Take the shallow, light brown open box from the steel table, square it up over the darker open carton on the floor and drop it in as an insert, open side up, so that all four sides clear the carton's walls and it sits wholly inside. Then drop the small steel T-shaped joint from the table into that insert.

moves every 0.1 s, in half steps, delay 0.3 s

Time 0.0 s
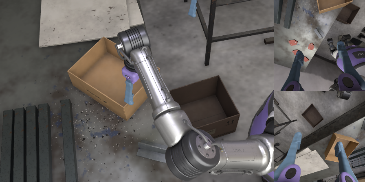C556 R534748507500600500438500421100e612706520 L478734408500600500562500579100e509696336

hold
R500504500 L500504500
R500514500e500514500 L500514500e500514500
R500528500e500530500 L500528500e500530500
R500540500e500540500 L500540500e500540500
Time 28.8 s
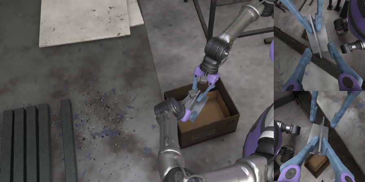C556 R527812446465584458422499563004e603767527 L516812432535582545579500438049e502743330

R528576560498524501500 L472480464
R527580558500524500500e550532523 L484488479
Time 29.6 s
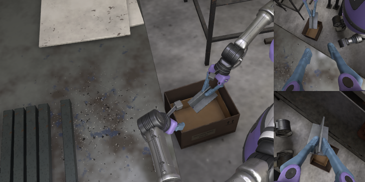C556 R541846473452583473450500586004e626782540 L504803417535582545579500438049e506751315

R521582554501526502500
R523582553501526502500e539548497
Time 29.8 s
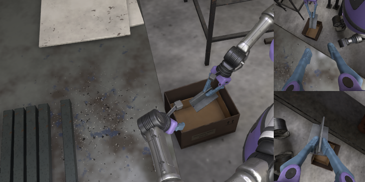C556 R543856479449583476458500591004e631788541 L504803417535582545579500438049e506751315

R523582553499526503500e537546494
R523582553499526503500e533546491
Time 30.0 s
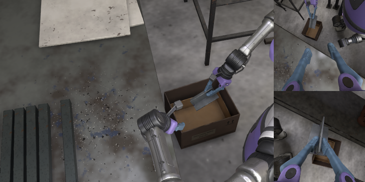C556 R545866485448583482467500595004e635794541 L504803417535582545579500438049e506751315

R522582556500526500500
R522582556500528500500
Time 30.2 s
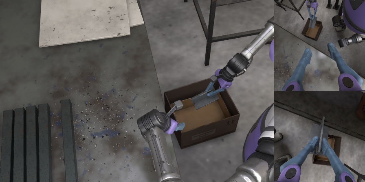C556 R548875491445583487477500597004e639799540 L504803417535582545579500438049e506751315

R521582554501528502500
R523582553501526502500
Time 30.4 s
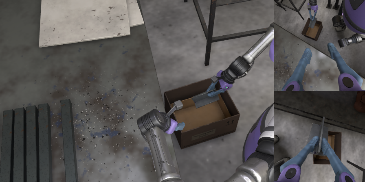C556 R550885497444582492487500599004e643805539 L504803417535582545579500438049e506751315

R521582554501526502500e516548477
R517578550501526502500e526564466
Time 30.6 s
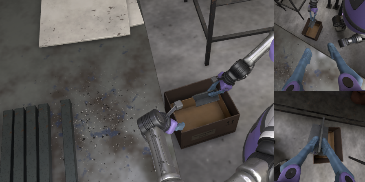C556 R553895504444583498498500600004e646811538 L504803417535582545579500438049e506751315

R515574546501524502500e546590443
R517572545501524502500e556602421 L502498499
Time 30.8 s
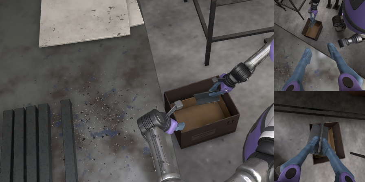C556 R555904510443582504508500600004e649817535 L504803417535582545579500438049e506751315

R519574546501524502500e547604403
R519578546501522502500e532600388
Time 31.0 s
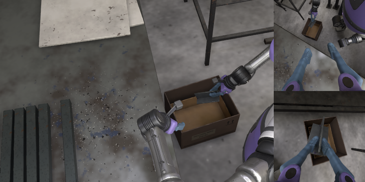C556 R557914515444582510518500598004e651823532 L504803417535582545579500438049e506751315

R519584546503522501500e509592381
R520590544503522501500e479576388
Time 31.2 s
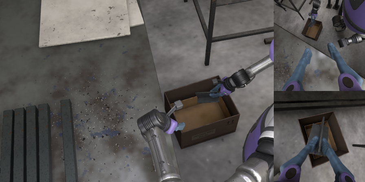C556 R559922520445582515526500596004e656835523 L504803417535582545579500438049e506751315

R517594532501518502500e455550417
R510594522501514502500
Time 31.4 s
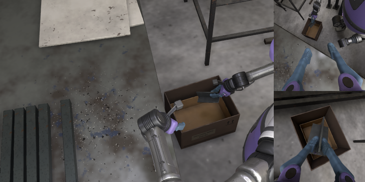C556 R561931526446582519534501594004e660845512 L504803417535582545579500438049e506751315

R503584512500508500500
R497568504500504500500
